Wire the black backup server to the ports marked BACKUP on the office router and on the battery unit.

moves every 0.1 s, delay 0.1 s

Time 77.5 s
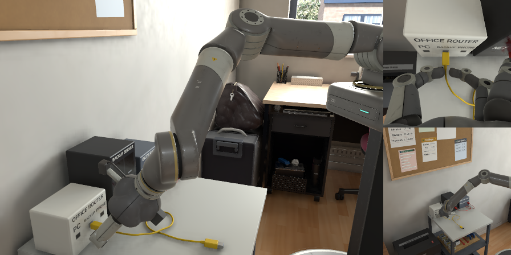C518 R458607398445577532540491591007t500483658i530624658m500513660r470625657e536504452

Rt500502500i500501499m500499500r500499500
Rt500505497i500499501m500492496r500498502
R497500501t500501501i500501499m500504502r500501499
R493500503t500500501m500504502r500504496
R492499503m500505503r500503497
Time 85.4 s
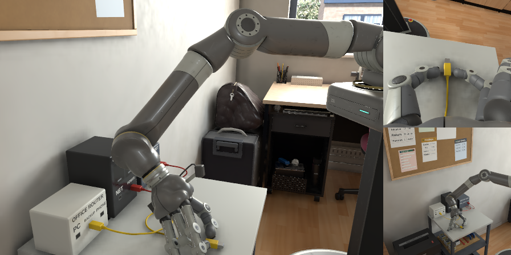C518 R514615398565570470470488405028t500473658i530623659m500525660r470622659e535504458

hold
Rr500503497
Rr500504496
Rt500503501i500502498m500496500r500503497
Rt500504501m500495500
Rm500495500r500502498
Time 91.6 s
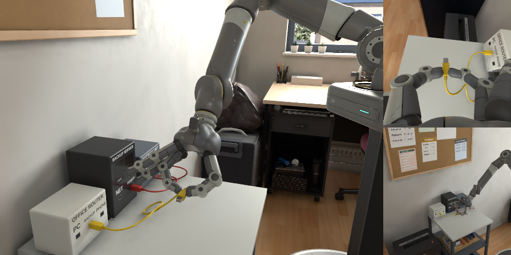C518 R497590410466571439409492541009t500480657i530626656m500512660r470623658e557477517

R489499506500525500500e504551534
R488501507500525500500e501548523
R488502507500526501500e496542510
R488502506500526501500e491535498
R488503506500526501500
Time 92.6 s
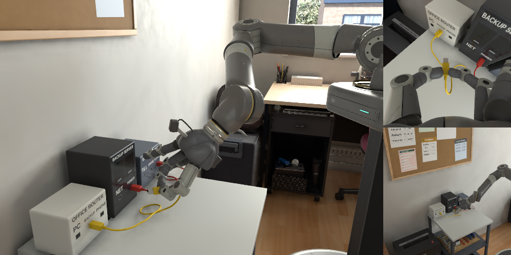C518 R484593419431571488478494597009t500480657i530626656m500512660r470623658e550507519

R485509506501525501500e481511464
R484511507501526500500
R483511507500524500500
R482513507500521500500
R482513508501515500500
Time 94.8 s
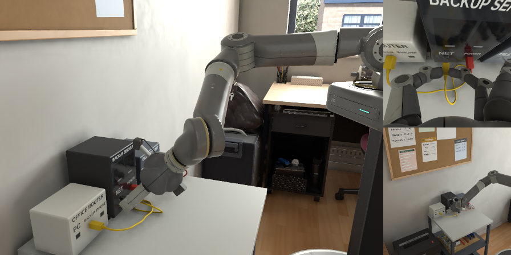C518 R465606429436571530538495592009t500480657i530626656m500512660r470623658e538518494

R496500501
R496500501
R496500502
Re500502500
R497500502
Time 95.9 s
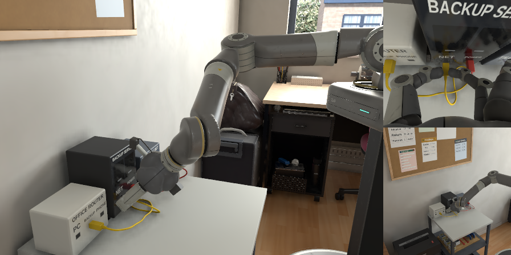C518 R463606429437571530539495592009t500480657i530626656m500512659r470623658e538519494

R496501502
R495501503
R494501503
R494501503
R494501503
R493501503
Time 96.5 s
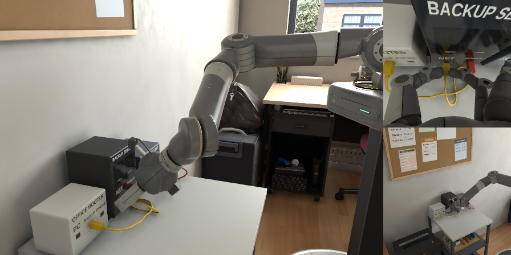C518 R462606429437571530538495592009t500480656i530626656m500513659r470623658e538519494

hold
hold
R494501503
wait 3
R496500503t500506498m500490496r500501499
R498500502t500500501m500499500r500501500
R498500502t500498500m500501500r500499500
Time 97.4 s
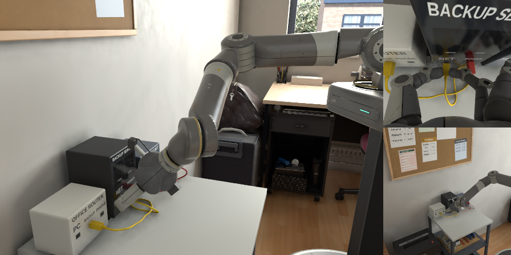C518 R462606430437571530538495592010t500480657i530626656m500513659r470624657e538518494

Rt500497500m500502500r500499501
Rt500497500m500503500r500501499
R501501500r500502498e500503500
R507501498502501499500t500498500r500504496e499503496
R512502496505501498500r500503497e497502488
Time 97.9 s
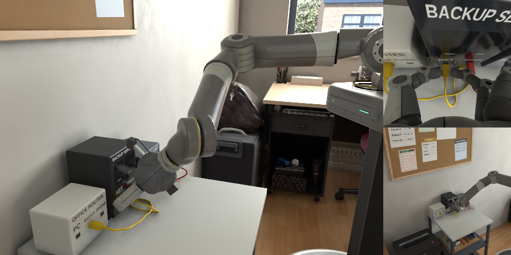C518 R462606430437571531539494592017t500476657i530626656m500516659r470622660e538519494

R514502494506501498500t500499499r500502498
R514503494505501498500m500501500r500504496
R508501498t500502500i500499501m500503500
Rt500502501
R500500501
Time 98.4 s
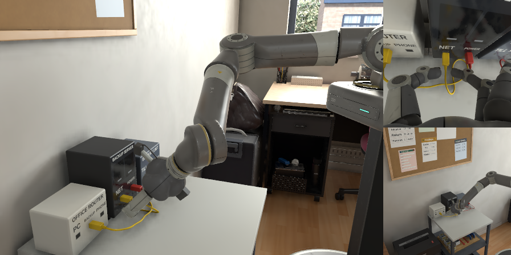C518 R468607428439570537540486591019t500476656i530626656m500519659r470620661e537519489

Rm500501501
Rt500500501
Rt500500501
Rt500504501m500496500
Rt500505501m500495500
Rt500505500m500495500
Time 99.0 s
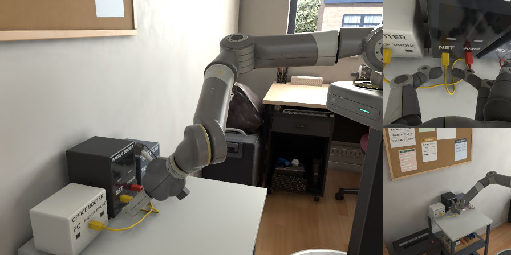C518 R468607428440571537540486591015t500479658i530625656m500518660r470620661e537519489

Rt500504500m500495500
Rt500504500
Rt500501499i500499501m500496498r500504496
Rt500508495i500496503m500485492r500501499
Rt500502498i500499501m500496498r500504496
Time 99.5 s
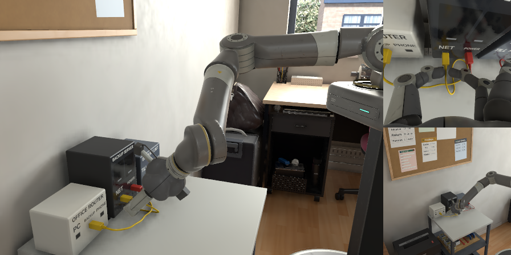C518 R468607428440571537540486591005t500483658i530625657m500512659r470620661e537519489

Rt500508496i500497502m500489495r500502498
R497500501t500501501i500502498m500505503r500505496
R494500502m500506503
R492500503m500507503
R492500503t500500501m500505502r500505496
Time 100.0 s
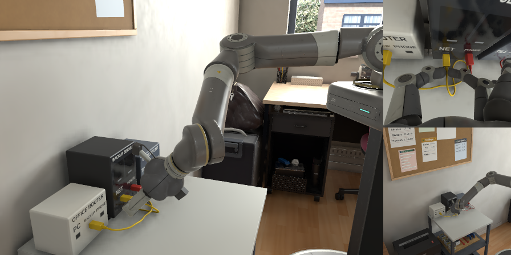C518 R467607428440571537540486591003t500486657i530624658m500512660r470621660e537519489

R492499504t500499502m500501500
R491499505t500498503m500499500r500502498
R490499506m500498500
R489499507501501500500t500498502m500498499
Rt500502500i500496503m500493497r500496504
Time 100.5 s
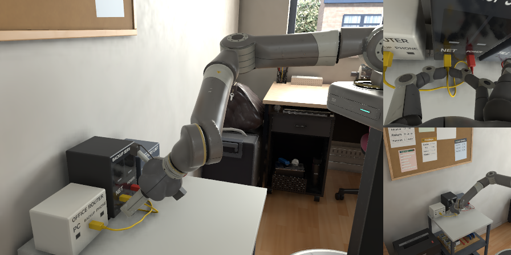C518 R466607428440571537539486591003t500487656i530624657m500513660r470625657e537519488

R492499505t500505498i500493506m500488493r500493506
Rt500506498i500492506m500487493r500493506
R493498505i500492506r500492506
R496498505t500505499i500492506m500489494r500492506
R499498504t500504499i500492505m500490495r500492506
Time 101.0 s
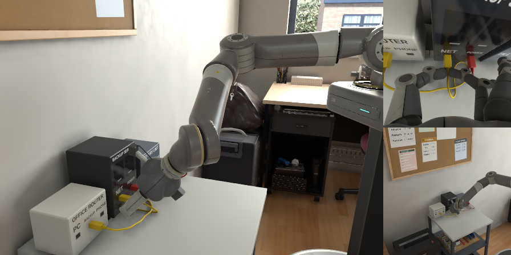C518 R465607428440571537539486591001t500487655i530614665m500512659r470615665e537519488

R501499503t500504499i500492505m500491495r500492505e501501504
R502499502t500503500i500492505m500493497r500492505e501504503
Rt500503500i500492505m500495498r500493504e500501500
R501500501t500503499i500492504m500497498r500493504
Rt500503499i500496502m500498499r500497502
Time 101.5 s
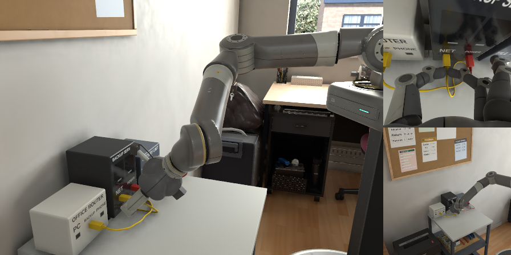C518 R466607428440571538540486591001t500486657i530603672m500511660r470605672e537519488

Rt500502499i500502499m500499499r500500499
Ri500508496r500506496
Rt500502500i500510495r500508495
Rt500501500i500509495m500499500r500509495
Rt500495502i500508494m500506502r500509494
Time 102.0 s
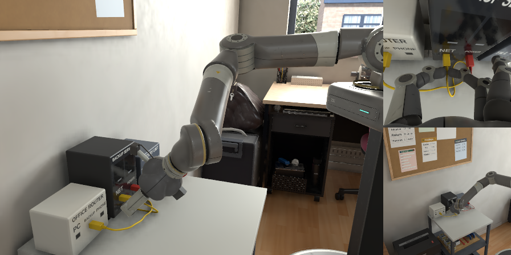C518 R466607428440571538540486590002t500486658i530610668m500511660r470609669e537519488

R499500501t500483504i500511492m500518504r500511492
Rt500476504i500513490m500525505r500512490
R499497501t500476504i500510492m500521504r500510492
R506492498500500501500t500484503
R514486495501500502500
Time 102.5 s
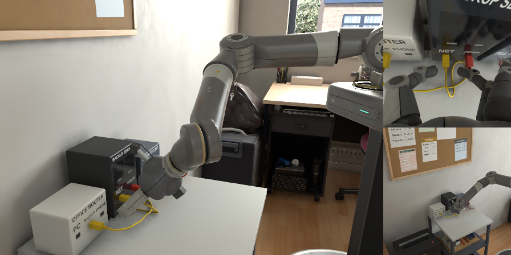C518 R467605428440570538540486590050t500462662i530623658m500536665r470625657e537518488

R520480493501499503500t500497501i500502498
R524475492501499503500e499484500
R528471491502500503500
R532469490502500503500i500503497
R534468488501500502500e500471488
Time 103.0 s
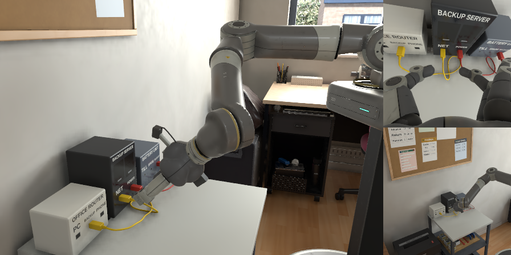C518 R479593424436566538540486591055t500459664i530623659m500537665r470625657e537510488

R534467488501500502500e501470487
R531471489e502470486
R528475491501501500500e503470486
R523479493e503476487
R517484494
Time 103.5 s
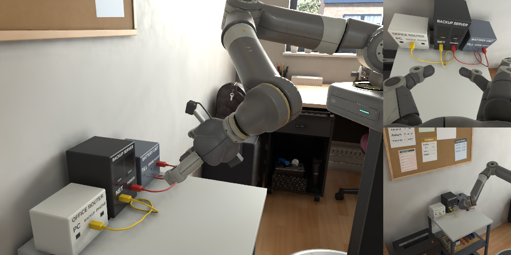C518 R496577419433564538540487591055t500460663i530622659m500538665r470625657e538494482

R509492496
R503497498
hold
hold
hold
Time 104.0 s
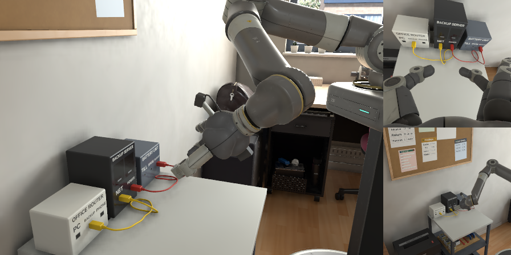C518 R499574417434564539540486591055t500460663i530622659m500538665r470625657e538488479

hold
hold
hold
hold
hold
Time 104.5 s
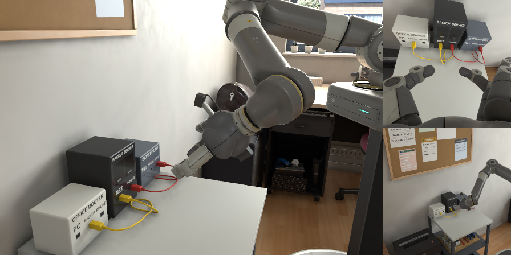C518 R499574417434564539540486591055t500460663i530622659m500538665r470625657e538488479

hold
hold
hold
hold
hold
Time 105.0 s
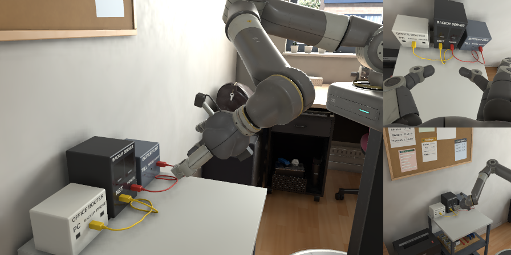C518 R499574417434564539540486591055t500460663i530622659m500538665r470625657e538488479

done
